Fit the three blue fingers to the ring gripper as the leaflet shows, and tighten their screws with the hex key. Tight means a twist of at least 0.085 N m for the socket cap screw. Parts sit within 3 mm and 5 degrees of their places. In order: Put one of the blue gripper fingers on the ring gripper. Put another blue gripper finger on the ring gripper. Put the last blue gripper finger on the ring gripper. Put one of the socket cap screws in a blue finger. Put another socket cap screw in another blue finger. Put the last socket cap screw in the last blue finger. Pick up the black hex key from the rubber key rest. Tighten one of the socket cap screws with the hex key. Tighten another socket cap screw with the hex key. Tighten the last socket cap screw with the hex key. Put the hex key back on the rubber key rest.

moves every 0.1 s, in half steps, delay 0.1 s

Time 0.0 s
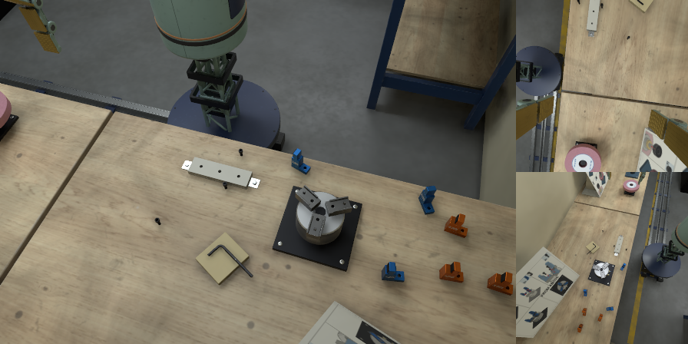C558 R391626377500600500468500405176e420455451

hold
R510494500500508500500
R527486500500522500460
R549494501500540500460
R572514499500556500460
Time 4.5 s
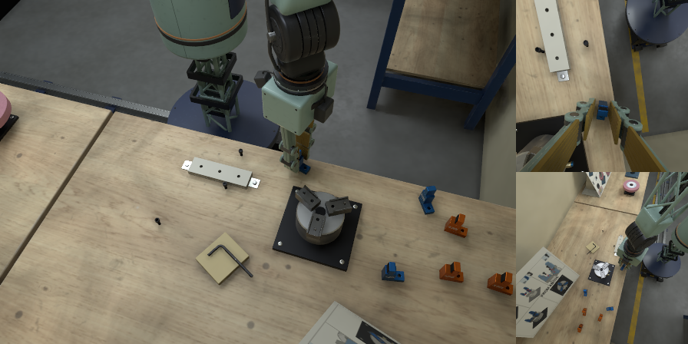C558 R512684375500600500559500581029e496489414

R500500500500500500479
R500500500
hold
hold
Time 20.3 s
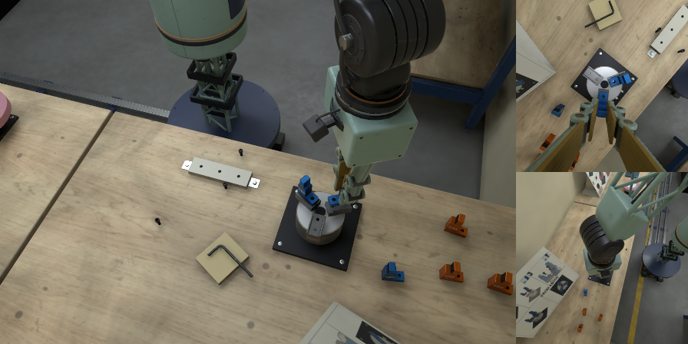C558 R531657339500600500481500598017e499489415

R500522500
R500516500
R500510500
R500510500
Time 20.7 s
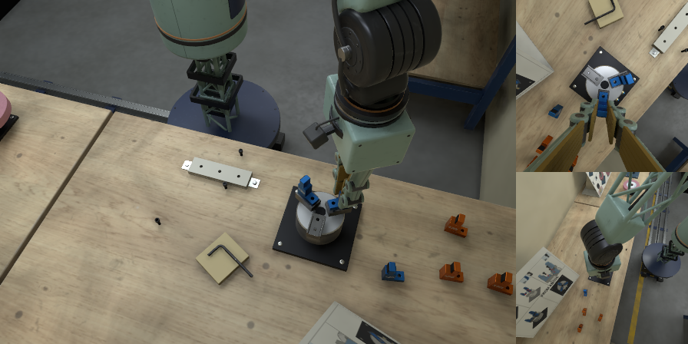C558 R531661339500600500480500598017e500491413

hold
hold
R500502500500500500515
R500500500500500500510
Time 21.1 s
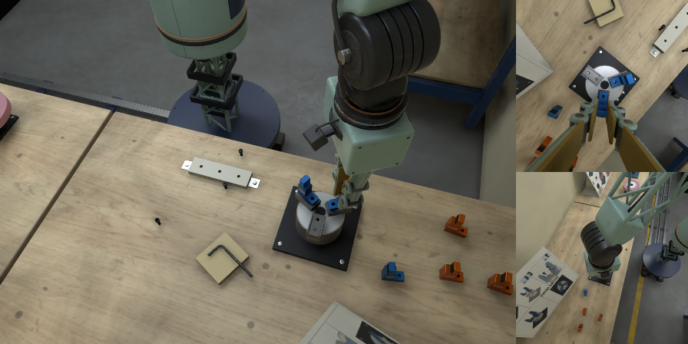C558 R531662339500600500480500598017e500491413

hold
hold
hold
hold
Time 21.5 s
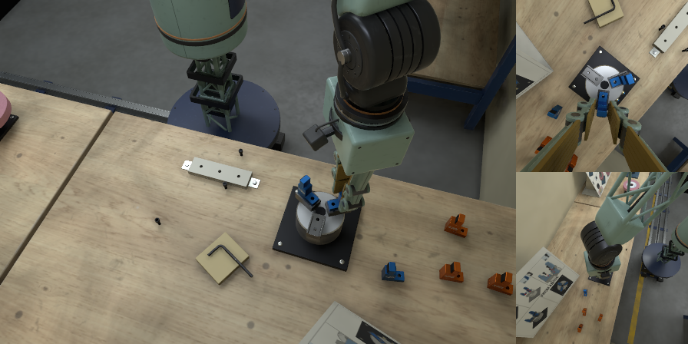C558 R531662339500600500480500598027e500491413

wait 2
R500470500
R500438498
R506414491500504500500
R515424479500508500503
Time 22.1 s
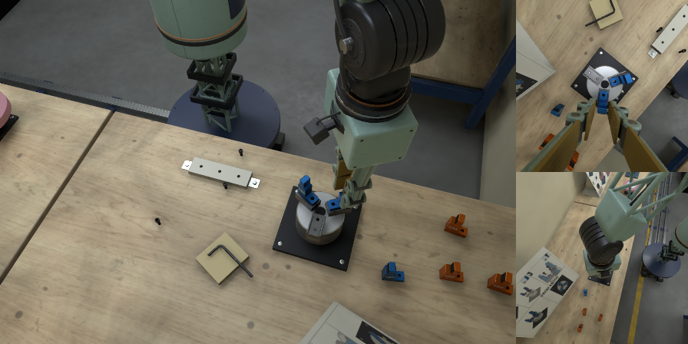C558 R531653339500600499480501598027e498486418

R527468461502512500500
R538514449502516500500
R542550440502518500500
R542558442500518500500
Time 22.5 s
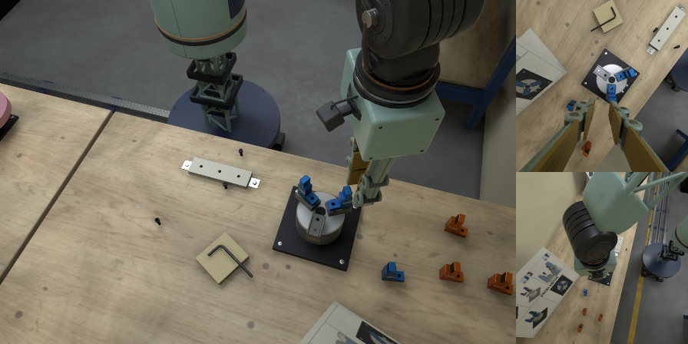C558 R537649330500600501490499599030e501492413

R541556443498518500500
R541558444496518499500
R541556445497518497500
R538554449495518497500
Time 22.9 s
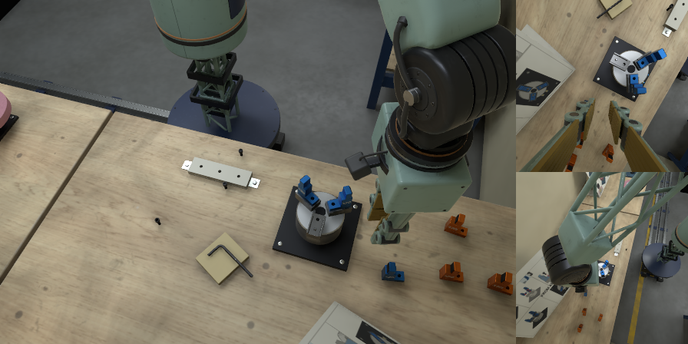C558 R545660319499600502503498600030e507508403

R530546457497514497500
R523534470496510499500
R512516482
R506508493
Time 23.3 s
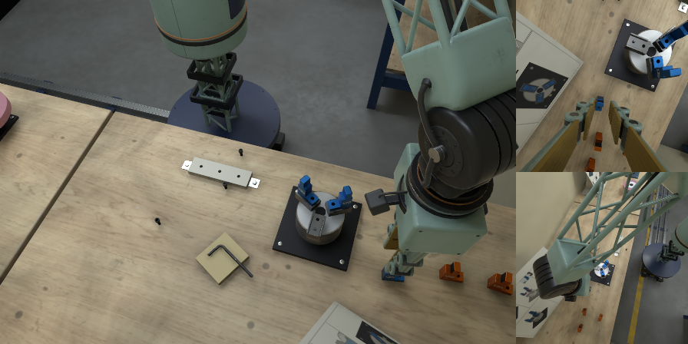C558 R551668311499600502512499599030e511518399

hold
hold
R500522500
R500540502
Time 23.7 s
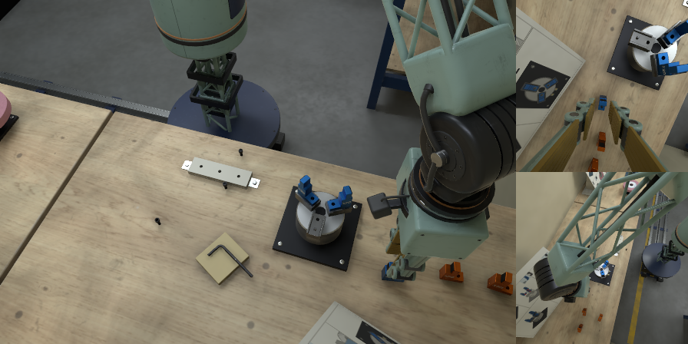C558 R551668310500600500512500599030e511518398

R500556502
R500552502
R500544500
R500536500
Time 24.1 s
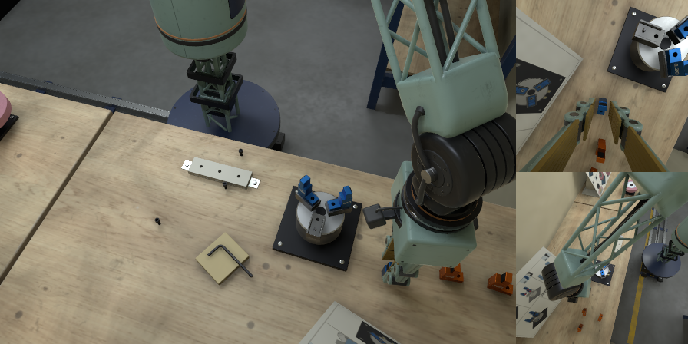C558 R551679310500600500512500599030e512524396

R500522500
hold
hold
R500498502498500498479
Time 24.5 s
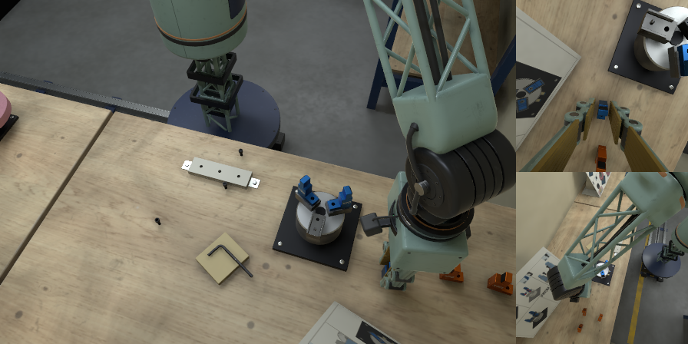C558 R551683310500600500512500599030e512526395

hold
R500500500500500500500
hold
hold
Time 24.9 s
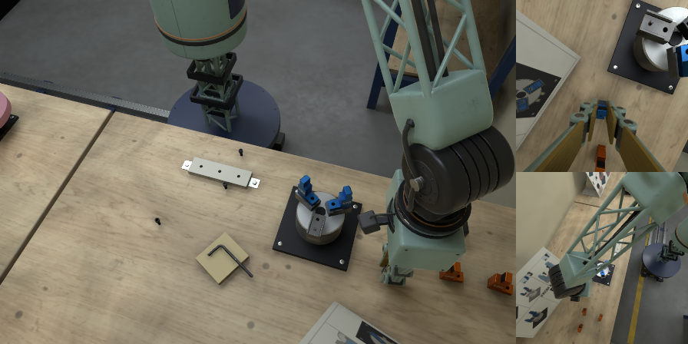C558 R551683311500600500512500599017e512525395

hold
hold
hold
R500470500
R498440502500496500500
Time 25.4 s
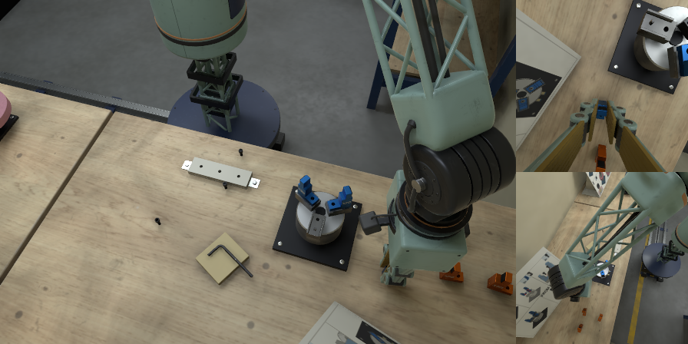C558 R551681310500600499512500599017e512524396

R482418508500480500500
R464424517502458500500
R445442525502438500500
R436460529502428500500
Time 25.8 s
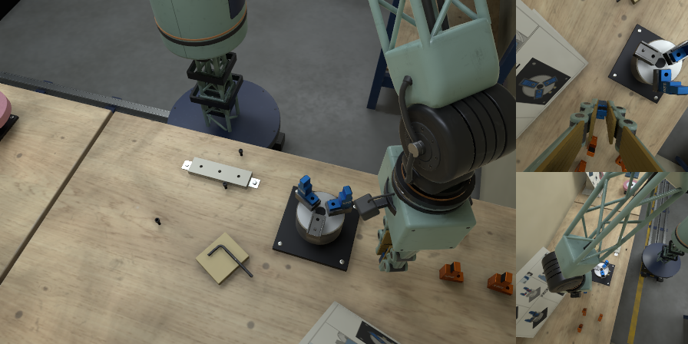C558 R545666314501600498485502599017e506510401

R432474530503424503500
R430476530503422503500
R432474530503422503500
R430474528502422502500
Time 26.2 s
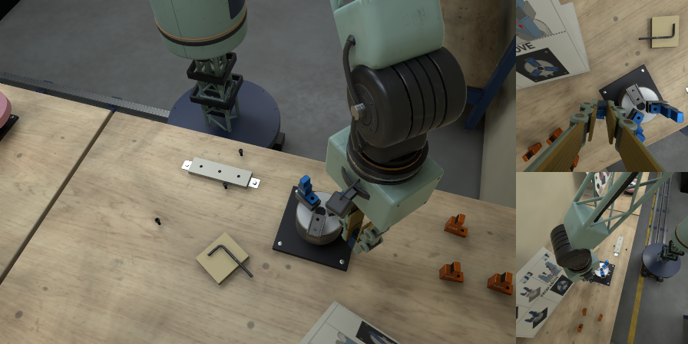C558 R530661320502600499434502575017e497500405

R437476527502428502500
R443480526503436503500
R457490519503452505500
R473500510503470503500
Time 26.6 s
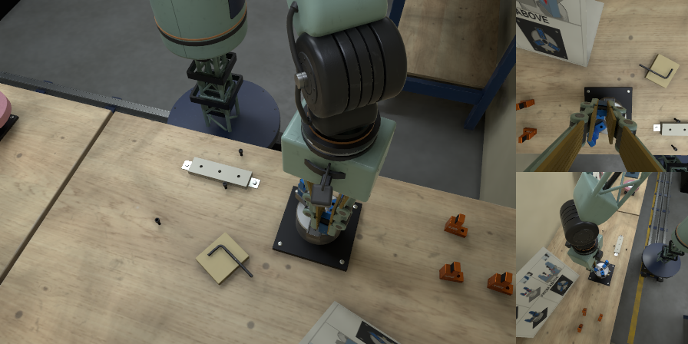C558 R519657325502600499408502538017e490492409

R489504504502486502500
hold
R500500500
hold
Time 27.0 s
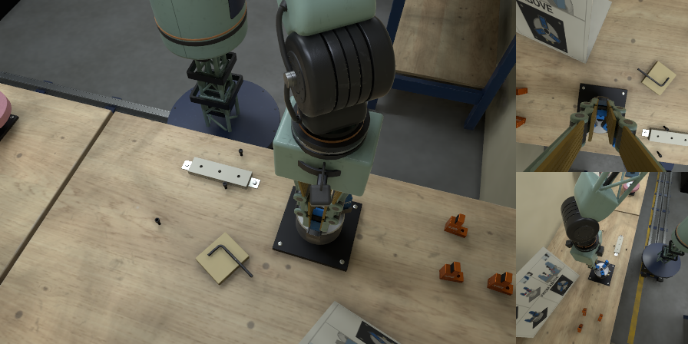C558 R517657326501600500405500532017e490493408

R500502500
R500510502
R498520502
R498522502
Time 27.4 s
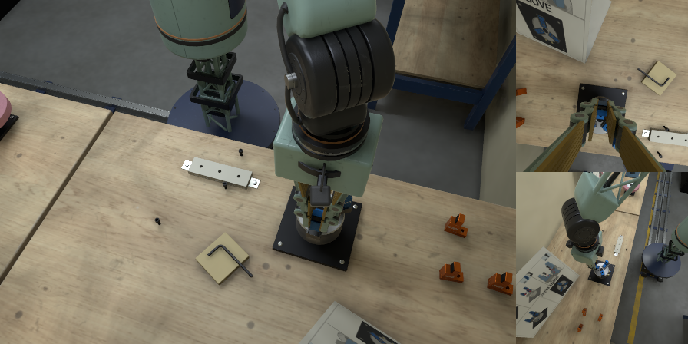C558 R517659326500600500405500532017e490494408

R500514500
R500510500
R500510500
hold
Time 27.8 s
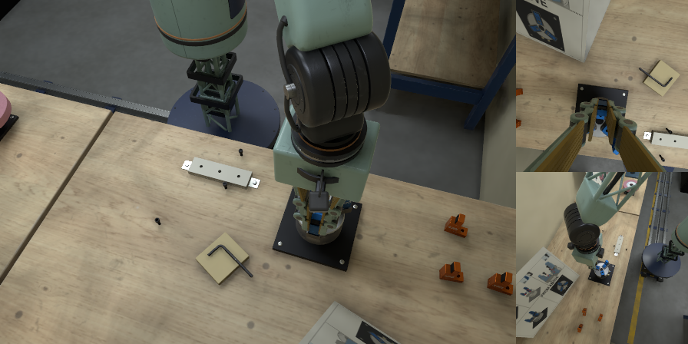C558 R517662326501600500405500532017e490495407

hold
R500504500500500500514
R500502500500500500510
R500500500
hold
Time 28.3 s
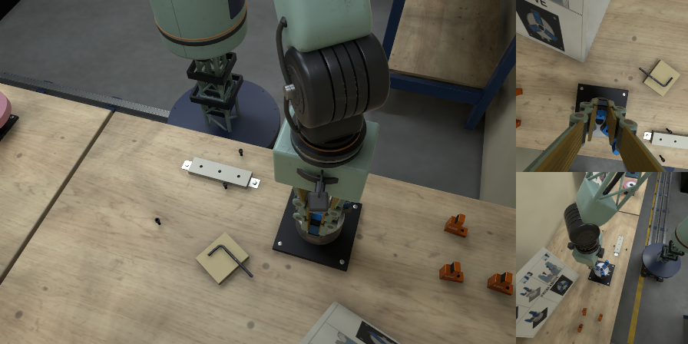C558 R517662326501600500405500532027e490495406

hold
hold
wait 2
R500468500
R498434500
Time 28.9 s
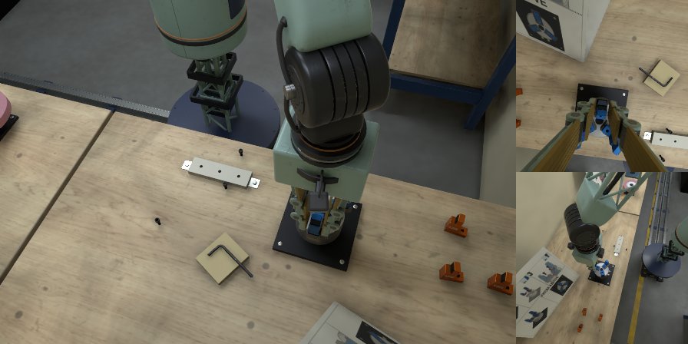C558 R517662326501600500405500532027e490494407

R491404502500502500500
R479408502500504500495
R445450508502508500500
R411502513502514500500
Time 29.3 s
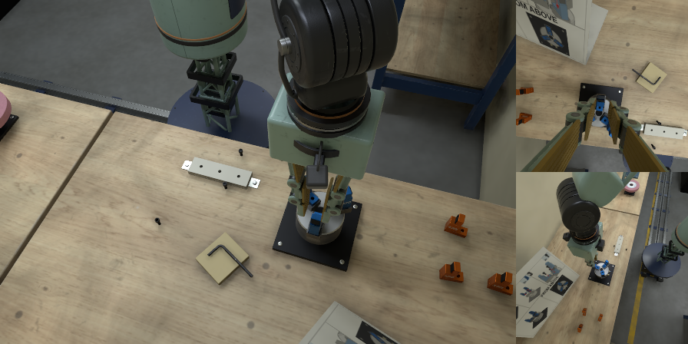C558 R514643326501600499406501534025e485484415

R390540515502518500500
R388544516502518500500
R390538517502516502500
R390542515502516502500
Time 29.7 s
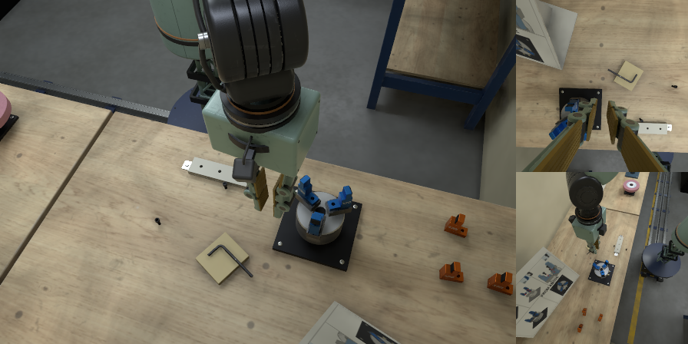C558 R492650330501600500411501545022e473483412

R390542517502518502500
R390540517500518502500
R390540517500516502500
R390540517500516502500
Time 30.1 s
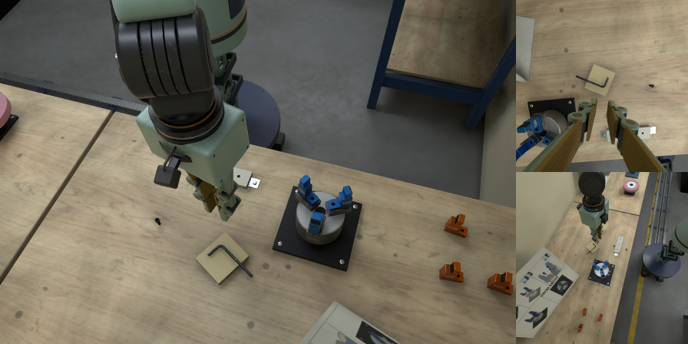C558 R469659333502600500417501556022e459484409

R390542515502516502500
R394542516501516504500
R400540515501516504500
R413538512499514504500
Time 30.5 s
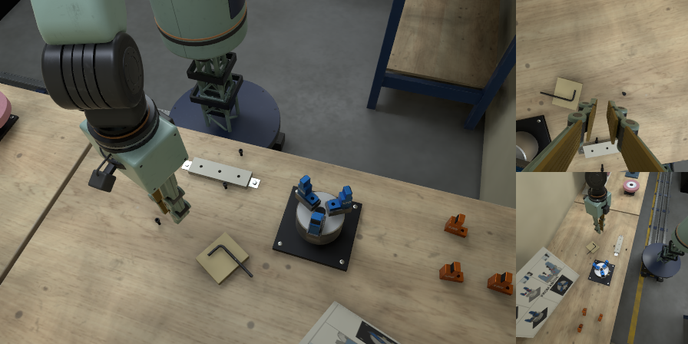C558 R447667337502600500424501565022e446488406

R445540508
R478540505499504504500
R498528502
hold
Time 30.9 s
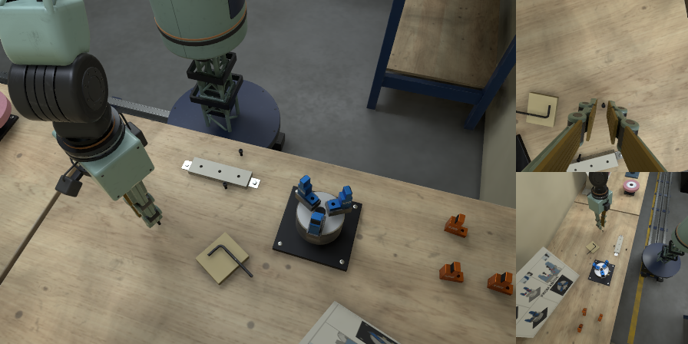C558 R437675338501600500428501569022e441492403

hold
hold
R498520502500512500500
R493538505500524500500
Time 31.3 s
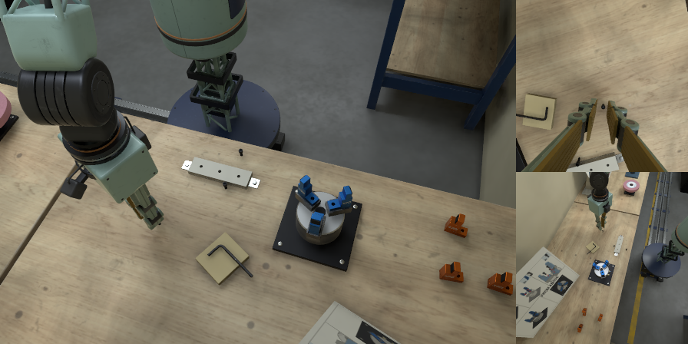C558 R437676338500600500428500570022e441493402

R493548505500520500500
R497538503500508500500
R500520500
R500508500
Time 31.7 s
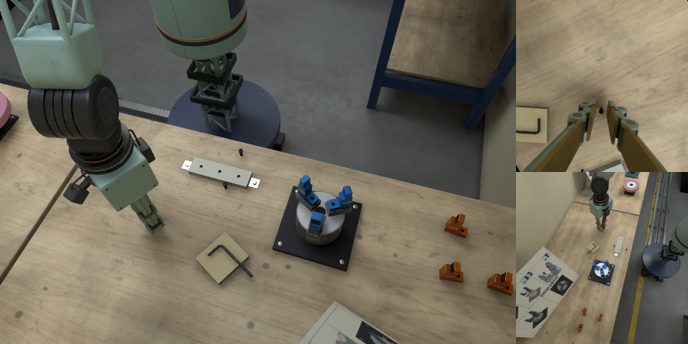C558 R436684339500600500437500577022e440498398

hold
R500500500500500500478
hold
R500500500
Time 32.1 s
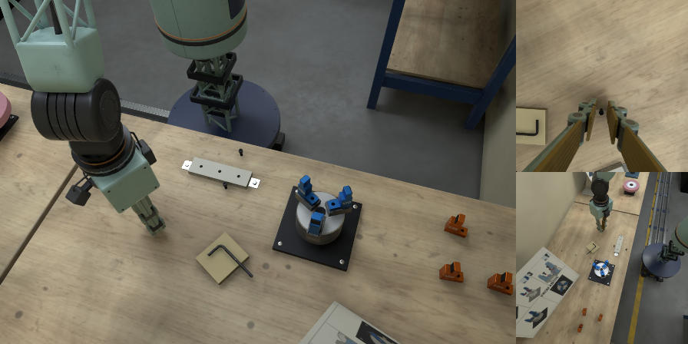C558 R436685339500600500437500577022e440498398

hold
hold
hold
hold
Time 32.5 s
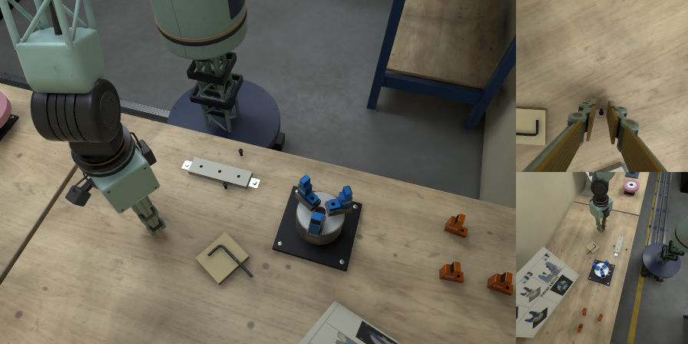C558 R436685339500600500437500577012e440498398

hold
hold
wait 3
R500466500
R506434499
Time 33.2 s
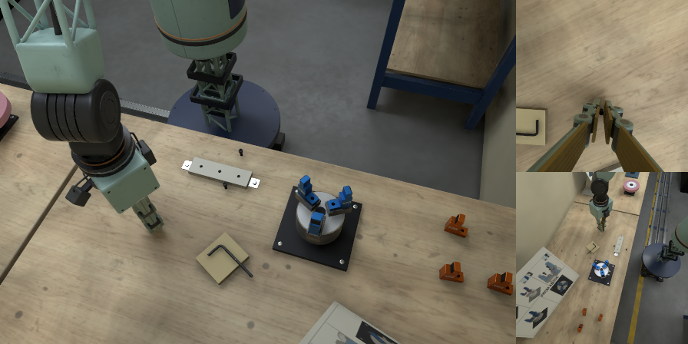C558 R436685339500600500437500577008e440497399

R536416502500506500500
R570428499502512500500
R598446499502516500500
R615458499502518500500
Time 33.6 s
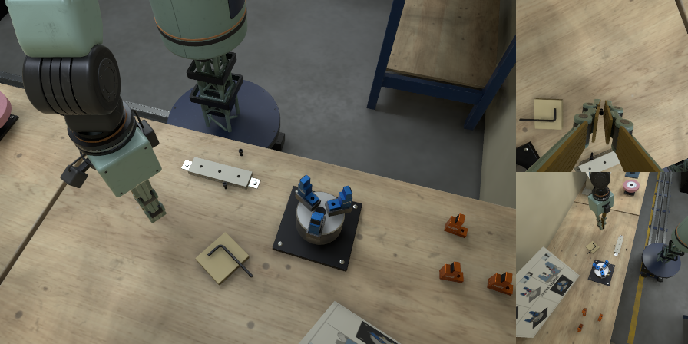C558 R445669339500600499441501581008e449486407

R619468498500518498500
R619470498502518498500
R617468499501518496500
R619468500501518496500
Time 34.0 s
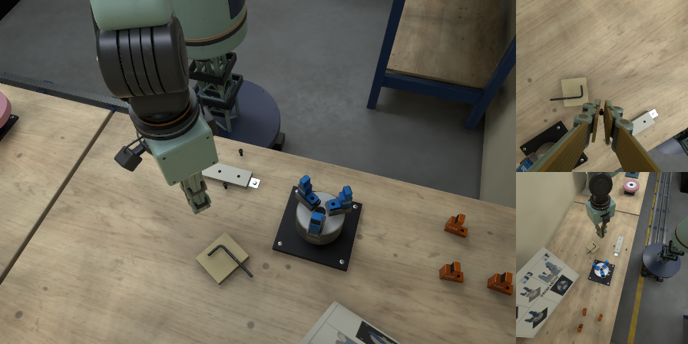C558 R470662338499600500452500588008e465483411

R619468499501518496500
R619468498501518496500
R617470497501520496500
R617468499499520496500
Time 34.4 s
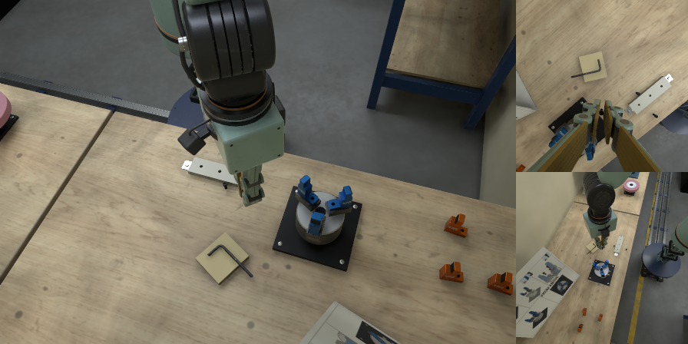C558 R495655338499600500465499594008e479482415

R617470499498518498500
R613476498500516498500
R590508499501514496500
R562542499501510496500
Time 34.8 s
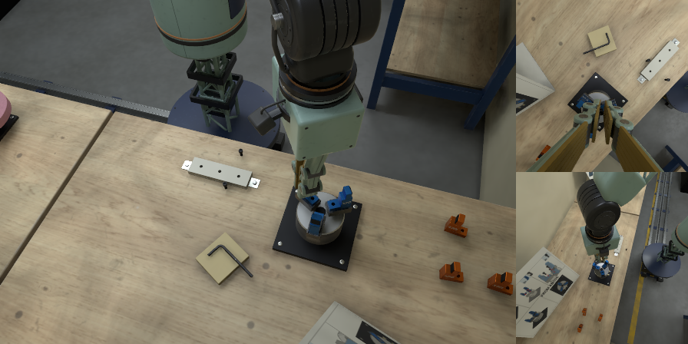C558 R518649337499600500478500597008e492484417

R529556500
R508550500
R498530500
hold
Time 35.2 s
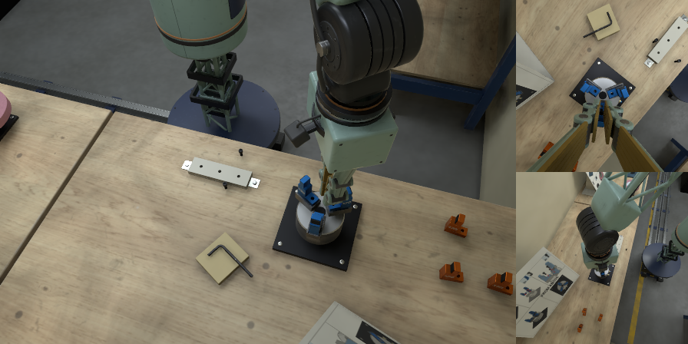C558 R524659337499600500481499598008e495489413

hold
hold
R500508500
R500514500
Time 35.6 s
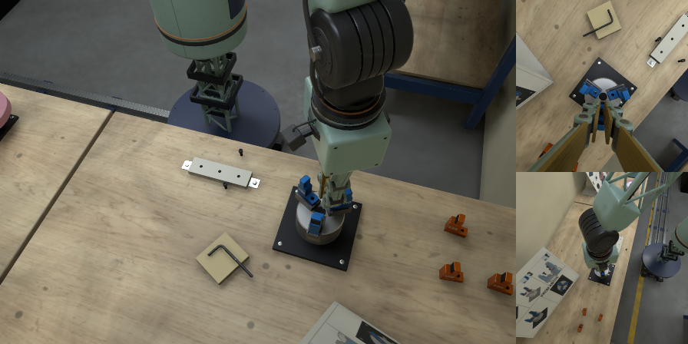C558 R524660337500600500481500598008e495489413

R500518500
R500516500
R500514500
R500514500
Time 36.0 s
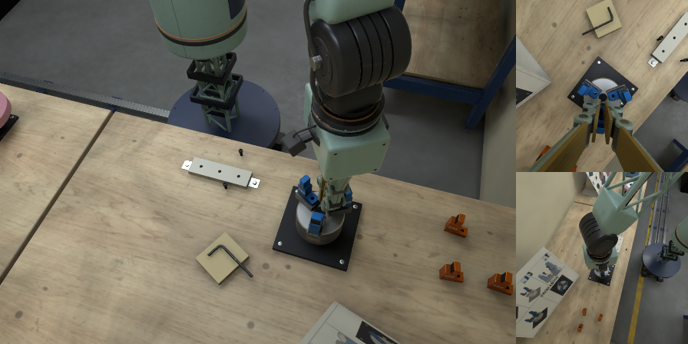C558 R524663337500600500481500598008e495491411

hold
hold
R500502498498500500515
R500500498500500500509
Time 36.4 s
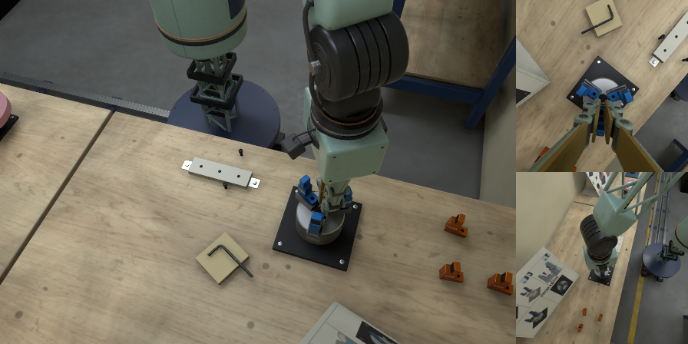C558 R524664337500600500481500598008e496492411

hold
hold
hold
hold
